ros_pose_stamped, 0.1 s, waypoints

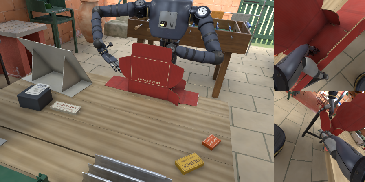R 413 -285 790, 5 15 -99, 31 94 16, 30, tips 55 104 74, 27 144 96, 4 154 102, -18 145 97, -39 122 87. L 475 65 805, -14 3 -99, -97 21 14, 90, tips 16 4 125, 21 -101 126, 4 -102 125, -12 -102 121, -28 -101 104. Base. Camera 1594 269 1422, -81 -26 -52, -33 94 5
right_pose: {position: {x: 0.4131, y: -0.2855, z: 0.7901}, orientation: {x: 0.158, y: 0.984, z: 0.080, w: 0.014}}
right_gripper: {position: 0.0300}
right_thumb: {thumb_x: 0.0551, thumb_y: 0.1037, thumb_z: 0.0744}
right_index: {index_x: 0.0267, index_y: 0.1437, index_z: 0.0965}
right_middle: {middle_x: 0.0042, middle_y: 0.1536, middle_z: 0.1018}
right_ring: {ring_x: -0.0179, ring_y: 0.1452, ring_z: 0.0972}
right_little: {little_x: -0.0394, little_y: 0.1220, little_z: 0.0866}
left_pose: {position: {x: 0.4753, y: 0.0653, z: 0.8048}, orientation: {x: 0.626, y: -0.777, z: -0.056, w: 0.043}}
left_gripper: {position: 0.0901}
left_thumb: {thumb_x: 0.0157, thumb_y: 0.0038, thumb_z: 0.1247}
left_index: {index_x: 0.0213, index_y: -0.1011, index_z: 0.1255}
left_middle: {middle_x: 0.0039, middle_y: -0.1016, middle_z: 0.1250}
left_ring: {ring_x: -0.0124, ring_y: -0.1018, ring_z: 0.1211}
left_little: {little_x: -0.0278, little_y: -0.1013, little_z: 0.1039}
base: {forward: 0.0000, left: 0.0000, turn_left: 0.000}

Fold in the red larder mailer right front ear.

right_pose: {position: {x: 0.3465, y: -0.2586, z: 0.7836}, orientation: {x: 0.158, y: 0.985, z: 0.071, w: 0.013}}
right_index: {index_x: 0.0270, index_y: 0.1429, index_z: 0.0964}
right_middle: {middle_x: 0.0047, middle_y: 0.1526, middle_z: 0.1029}
right_ring: {ring_x: -0.0173, ring_y: 0.1442, ring_z: 0.0987}
right_little: {little_x: -0.0399, little_y: 0.1228, little_z: 0.0845}
left_pose: {position: {x: 0.4736, y: 0.0661, z: 0.7971}, orientation: {x: 0.625, y: -0.776, z: -0.068, w: 0.053}}
left_gripper: {position: 0.0906}
left_thumb: {thumb_x: 0.0153, thumb_y: 0.0031, thumb_z: 0.1250}
left_middle: {middle_x: 0.0040, middle_y: -0.1016, middle_z: 0.1262}
left_ring: {ring_x: -0.0125, ring_y: -0.1016, ring_z: 0.1212}
left_little: {little_x: -0.0277, little_y: -0.1014, little_z: 0.1042}
base: {forward: -0.0002, left: 0.0000, turn_left: 0.001}
